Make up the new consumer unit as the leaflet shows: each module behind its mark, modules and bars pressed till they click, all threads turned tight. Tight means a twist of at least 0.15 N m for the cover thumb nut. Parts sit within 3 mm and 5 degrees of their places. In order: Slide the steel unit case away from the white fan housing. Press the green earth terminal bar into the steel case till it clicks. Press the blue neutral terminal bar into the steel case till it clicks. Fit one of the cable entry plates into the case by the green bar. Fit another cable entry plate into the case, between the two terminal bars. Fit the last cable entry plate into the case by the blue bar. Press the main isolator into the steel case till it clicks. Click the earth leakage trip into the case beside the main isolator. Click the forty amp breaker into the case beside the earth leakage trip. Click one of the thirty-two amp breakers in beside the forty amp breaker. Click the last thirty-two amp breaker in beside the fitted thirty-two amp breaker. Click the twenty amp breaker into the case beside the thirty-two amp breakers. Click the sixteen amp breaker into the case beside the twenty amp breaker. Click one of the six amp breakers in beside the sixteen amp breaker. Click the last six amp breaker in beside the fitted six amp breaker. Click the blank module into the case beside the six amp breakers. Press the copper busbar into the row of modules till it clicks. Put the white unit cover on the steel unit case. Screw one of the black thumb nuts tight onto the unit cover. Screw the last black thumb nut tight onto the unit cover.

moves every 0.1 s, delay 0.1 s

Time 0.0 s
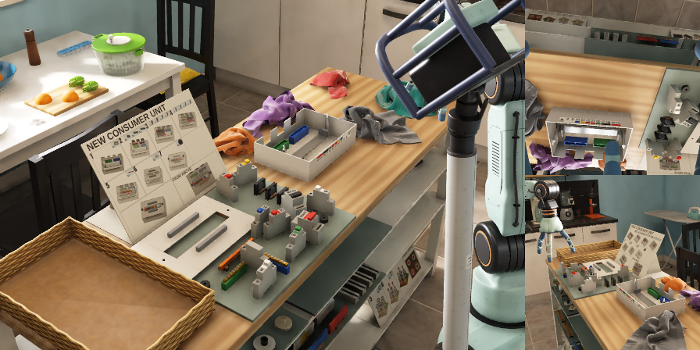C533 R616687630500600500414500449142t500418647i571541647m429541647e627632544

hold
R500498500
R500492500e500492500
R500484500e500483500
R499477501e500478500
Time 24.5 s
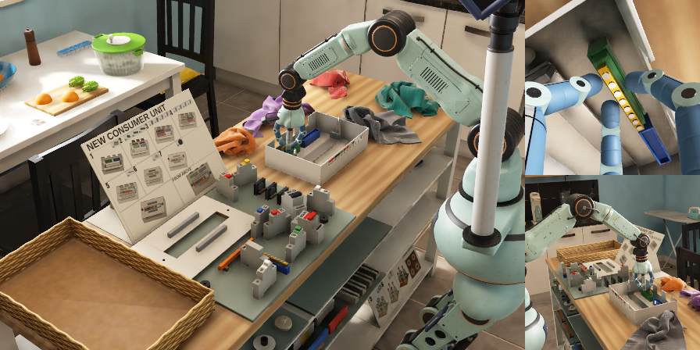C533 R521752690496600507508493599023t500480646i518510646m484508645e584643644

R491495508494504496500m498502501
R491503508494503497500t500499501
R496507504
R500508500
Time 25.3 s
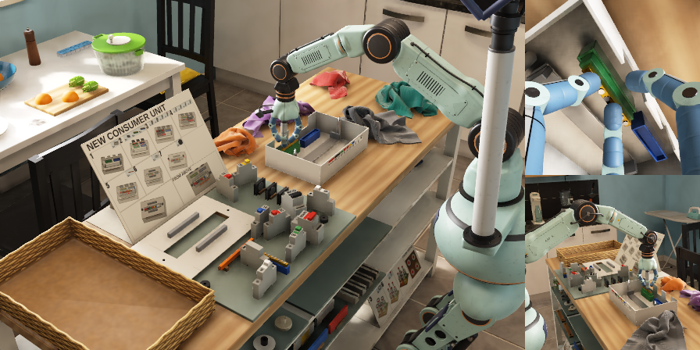C533 R518750692500600500513500599026t500479646i519511646m482511646e581650647

hold
Rt500497502m498500502
Rt500500501i497499499m501499500
Rt500504499i492496497m505496498
R501511500t500503499i494497497m504497498
R501506501t500499500i500500499m501499500
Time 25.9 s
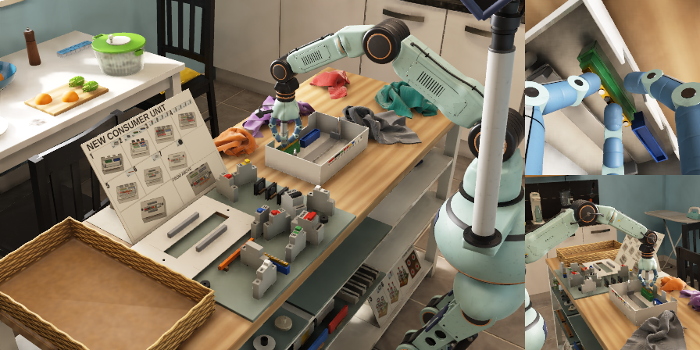C533 R518750692500600500513500599021t500480645i515508645m484510645e581650647

R501494502t500495502i507504502m494503502
R501478501t500494503i508505503m493504503
R500469487500501501500t500497502i505503502m496502502
R499474467499503501500
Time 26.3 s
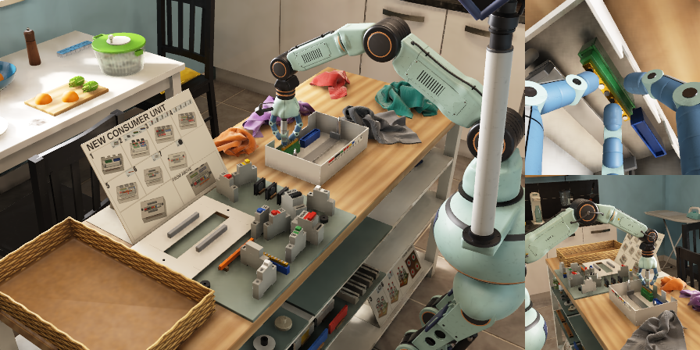C533 R518744692500600500513500599031t500476647i520511646m480512646e583645645

R497484452498505501500
R497494443497506502500
R497499440497506502500
R498499439497506501500
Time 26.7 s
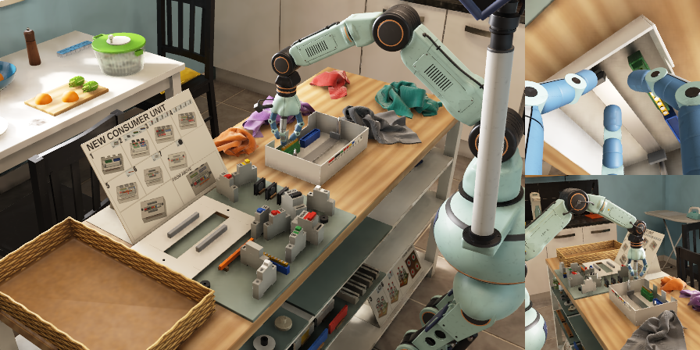C533 R516739669497600497521503598032t500476647i521512646m479512647e586634634

R498500439497506501500
R497500438496507502500
R497500438496507502500
R498500439496506501500
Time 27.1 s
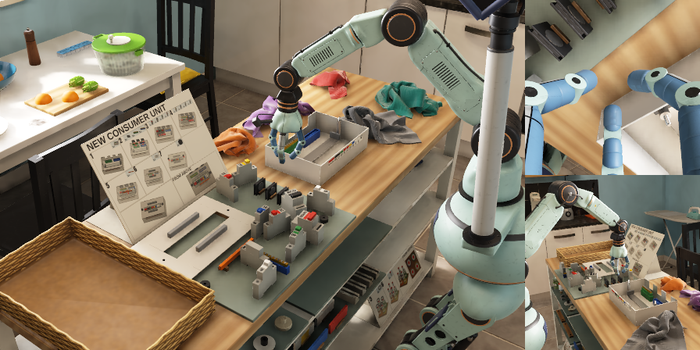C533 R515738642494600493530508595032t500476647i521512646m479512647e588628622

R498500440496506501500
R497500440496506501500
R497500438496506502500
R498500438496507502500
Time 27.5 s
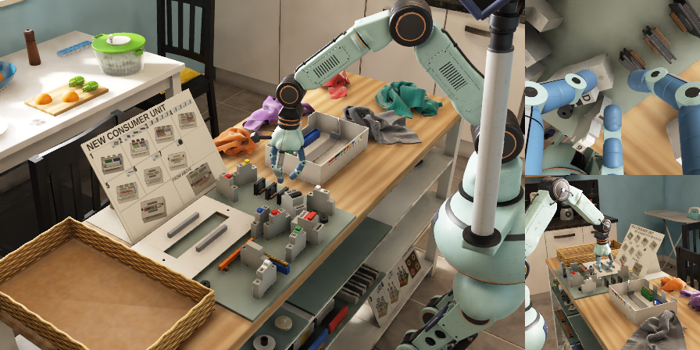C533 R513739615492599489539513591032t500476647i521512646m479512647e588625612

R498500440496507501500
R497500439496506501500
R497501439496506501500
R497501439496506501500
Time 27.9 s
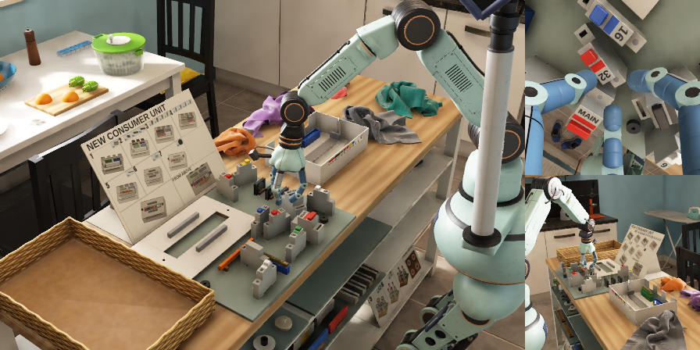C533 R512738588488598485547518586032t500476647i521512646m479512647e588625601

R498502440495506501500
R497504443495506501500
R498512451496505501500
R498522464497503501500
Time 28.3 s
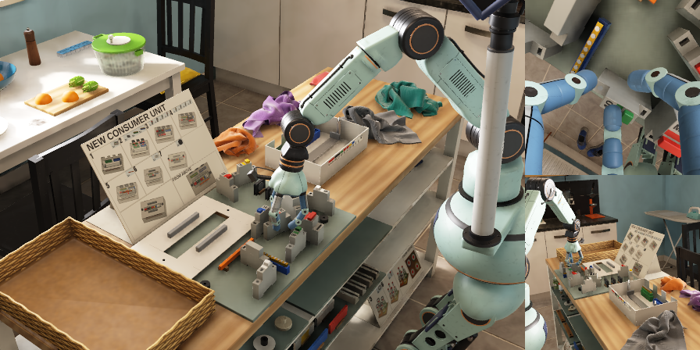C533 R511739564486597481554523581032t500476647i521512646m479512647e586626593

R499524478498502500500
R499517492
R500510498
hold
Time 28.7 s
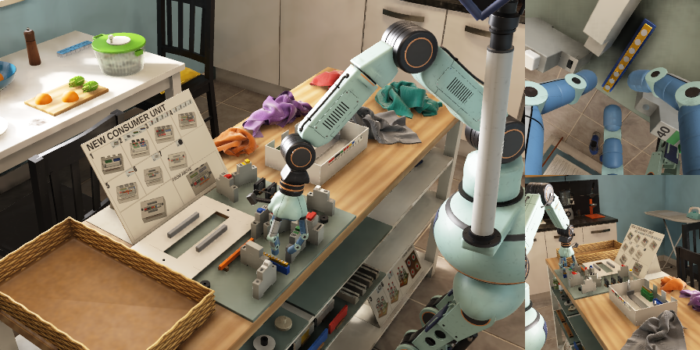C533 R510749553485597479557525578032t500476647i521512646m479512647e582632588

hold
hold
R500502500
R500506500
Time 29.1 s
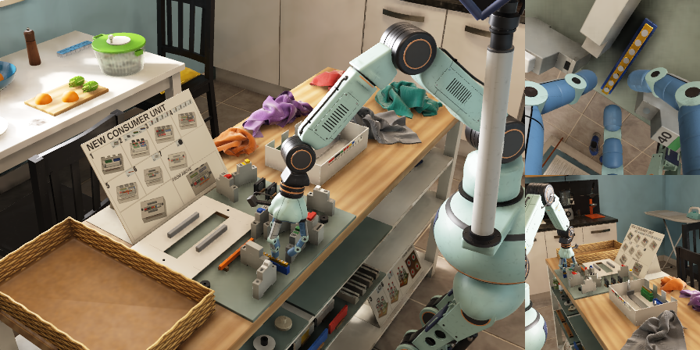C533 R510750553485597479557526578032t500476647i521512646m479512647e581632588

R499511500
R499515500
R500518500
R500518500t500506500i496498501m505497500
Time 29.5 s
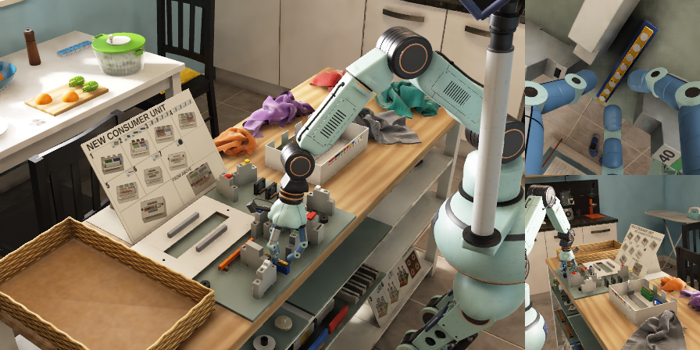C533 R510756553485597479557526578032t500476647i521512646m479512647e579635587

R500514500i496498501
R500509500t500506500i495497500m505497500
Rt500505499i494497499m505497499
Rt500504498i495497498m504497498
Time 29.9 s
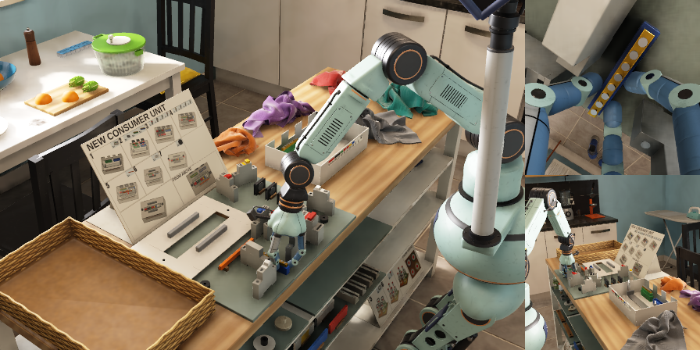C533 R510760553485597479557526578021t500482648i516510647m484510647e577638586

Rt500507496i492495495m507495495
Rt500509495i490493494m510493494
hold
Rt500509496i494493496
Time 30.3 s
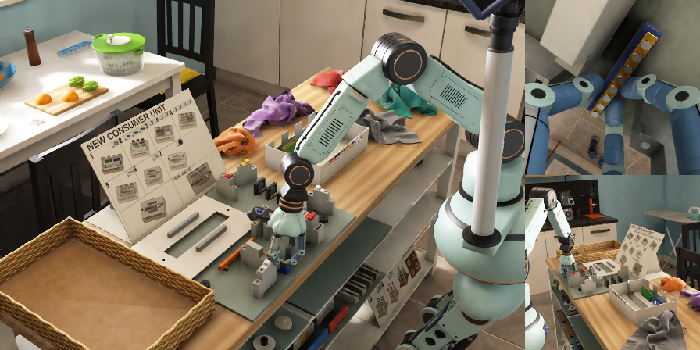C533 R510760553485597479557526578014t500483646i511509645m489509644e577638586

Ri496494497m504494497
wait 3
Ri497493497m503493497
R500495500
R500488501
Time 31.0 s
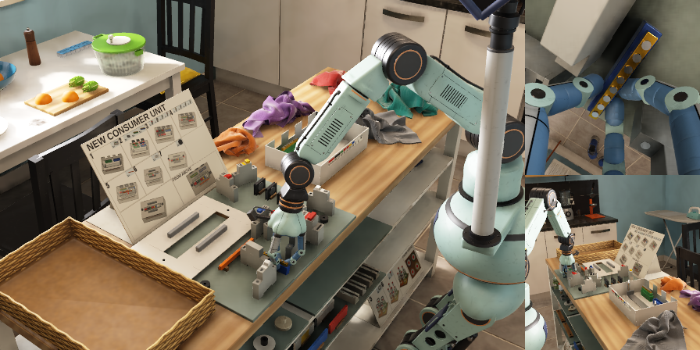C533 R510759553485597479557526578013t500483646i510509644m490508644e577637586

R500477501
R501467503500499500500i498492497
R502460509501497500500
R503458518501496500500i498492498m502492498
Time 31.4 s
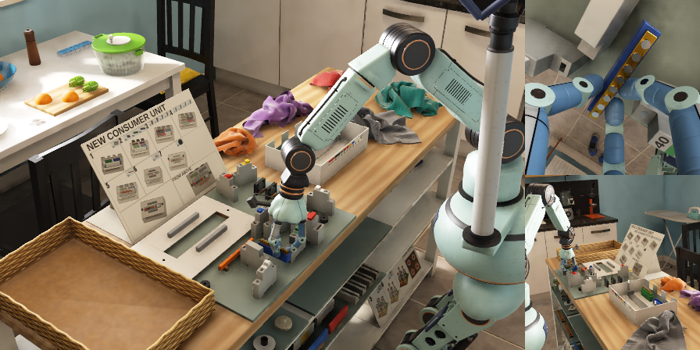C533 R510746555485597479555525579013t500483646i510508644m490508644e583630589

R505463531502492500500i494495497m505495497
R507472544503489500500
R509484553503487500500
R510493558503485500500
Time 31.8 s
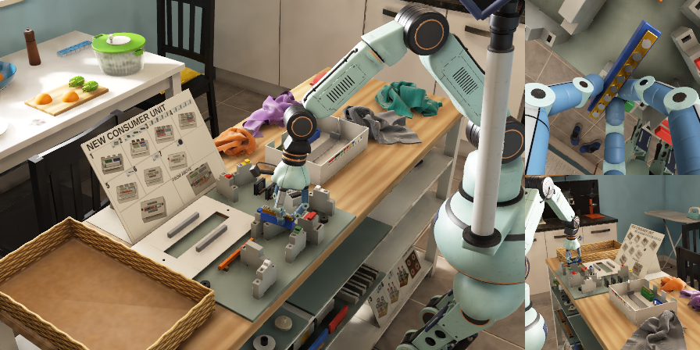C533 R513733573487597480542523588012t500483646i509509644m490509644e591622598

R511499559503484500500i497493497m505494497
R510500561504484500500
R510500559504484500500
R510500559503484500500i496494497
